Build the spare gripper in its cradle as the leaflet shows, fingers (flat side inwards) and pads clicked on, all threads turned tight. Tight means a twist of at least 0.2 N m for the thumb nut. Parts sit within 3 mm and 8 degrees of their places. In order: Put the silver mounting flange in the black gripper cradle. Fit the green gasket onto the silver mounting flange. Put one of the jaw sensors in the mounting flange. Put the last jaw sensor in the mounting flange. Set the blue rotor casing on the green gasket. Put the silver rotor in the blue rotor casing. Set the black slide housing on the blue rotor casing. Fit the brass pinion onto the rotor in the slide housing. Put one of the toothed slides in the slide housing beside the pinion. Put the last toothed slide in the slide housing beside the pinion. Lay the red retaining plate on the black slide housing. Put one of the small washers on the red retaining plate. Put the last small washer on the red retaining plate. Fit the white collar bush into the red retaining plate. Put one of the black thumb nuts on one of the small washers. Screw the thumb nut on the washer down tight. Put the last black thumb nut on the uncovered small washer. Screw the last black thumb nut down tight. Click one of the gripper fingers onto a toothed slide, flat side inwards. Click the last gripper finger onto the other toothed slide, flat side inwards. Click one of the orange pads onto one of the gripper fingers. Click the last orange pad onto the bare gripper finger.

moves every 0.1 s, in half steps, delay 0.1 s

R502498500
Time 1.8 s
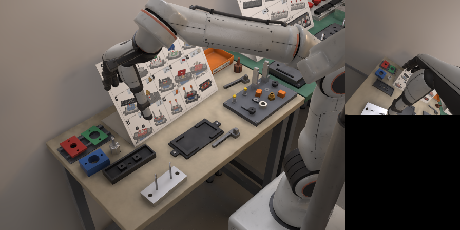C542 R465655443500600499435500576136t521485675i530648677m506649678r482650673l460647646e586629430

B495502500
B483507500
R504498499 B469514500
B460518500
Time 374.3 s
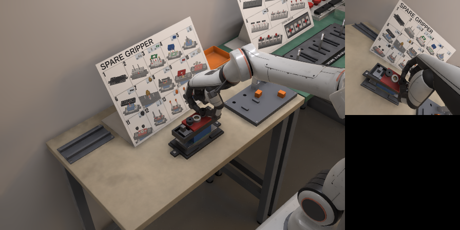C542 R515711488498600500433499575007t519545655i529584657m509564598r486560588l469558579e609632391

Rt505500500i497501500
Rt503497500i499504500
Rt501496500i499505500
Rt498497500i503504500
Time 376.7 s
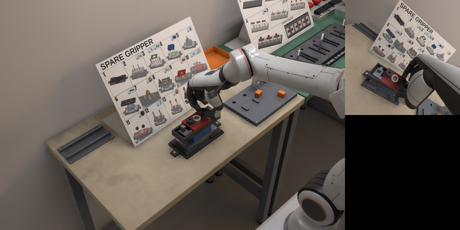C542 R515711488498600500433499575011t525542655i525587656m509564598r486560588l469558579e609632391

Rt488502500i512498500
Rt484506500i514494500
Rt488507500i509494500
Rt496508499i503493499
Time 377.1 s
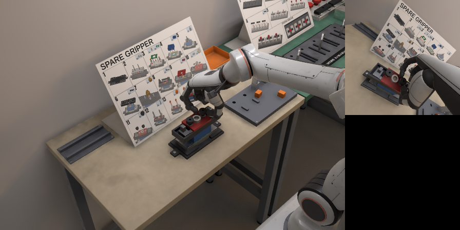C542 R515711488499600500433499575009t511544655i539586657m509564598r486560588l469558579e609632391

Rt503509498i497492498
Rt507509498i495491497
Rt507506499i496494498
Rt507505499i496496498
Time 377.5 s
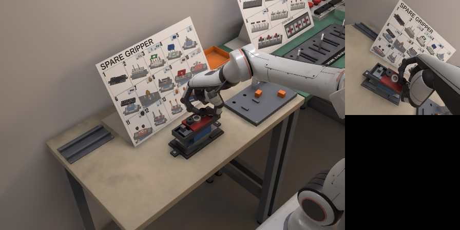C542 R515711488499600500433499575000t510550654i539579656m509564598r486560588l469558579e609632391

Rt507504498i495496498
Rt508503498i494497498
Rt510503497i494497497
Rt511504497i494497497
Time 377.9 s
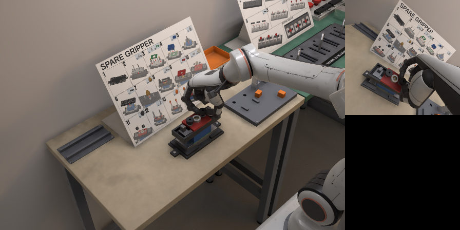C542 R515711488498600500433499575002t512548655i536581657m509564598r486560588l469558579e609632391

Rt511505497i494496497
Rt510506497i495495497
Rt508507497i496494497
Rt504499500i497501500
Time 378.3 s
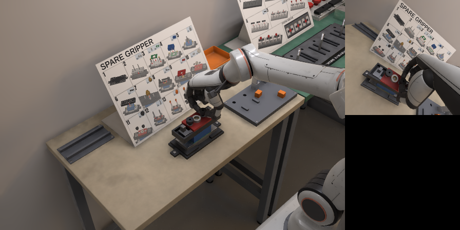C542 R515711488498600500433499575008t522544655i527585657m509564598r486560588l469558579e609632391

Rt502497500i499504500
Rt501496500i500505500
Rt496497500i504504500
Rt490500500i510500500
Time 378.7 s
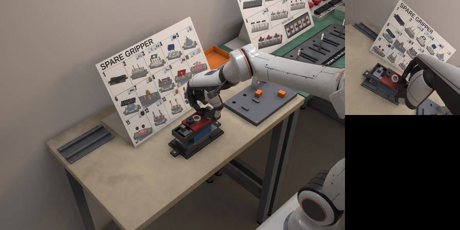C542 R515711488499600500433499575014t525541655i525589657m509564598r486560588l469558579e609632391

R502500500t485504500i514496500
Rt486507500i512494500
Rt493507500i506493500
Rt501508499i500492499
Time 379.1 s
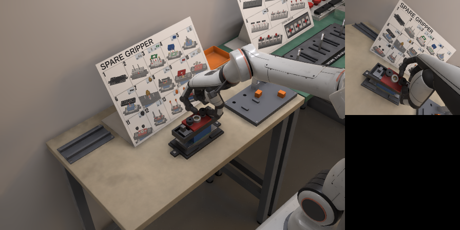C542 R515711488499600500433499575008t509545655i541585657m509564598r486560588l469558579e609632391

Rt506509498i495491497
Rt507507498i494492497
R500500500t506505499
Rt507504499i496496498
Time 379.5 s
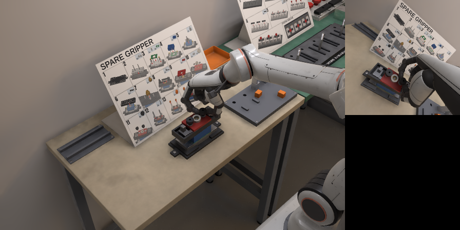C542 R515711488499600500433499575000t511550655i539580656m509564598r486560588l469558579e609632391

Rt508504498i495496497
Rt509503497i494497497
Rt511504497i494497497
Rt511505497i493496497
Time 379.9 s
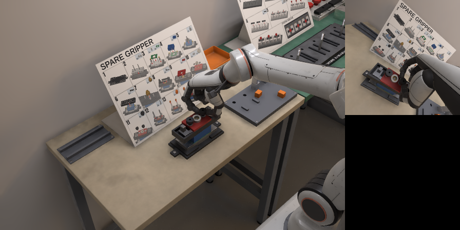C542 R515711488499600500433499575003t513548655i535582657m509564598r486560588l469558579e609632391

Rt511506497i494495497
Rt509507497i495495497
Rt505500500i497501500
Rt503498500i499503500
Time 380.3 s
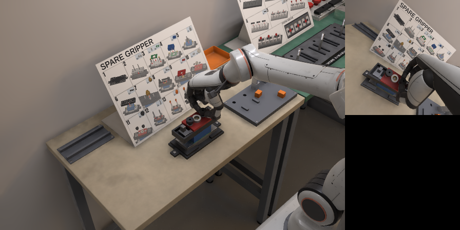C542 R515711488498600500433499575009t523544655i526585657m509564598r486560588l469558579e609632391

Rt502496500i500505500
Rt499496500i502504500
Rt492499500i507501500
Rt486503500i513497500
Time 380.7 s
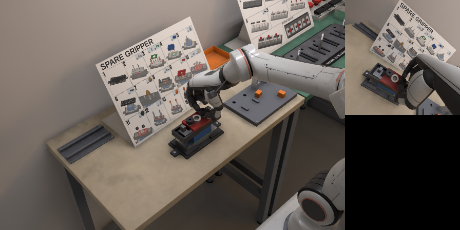C542 R515711488499600500433499575015t525540655i527590657m509564598r486560588l469558579e609632391

Rt485507500i514494500
Rt490507500i508494500
Rt497507499i501493499
Rt504508498i496491497
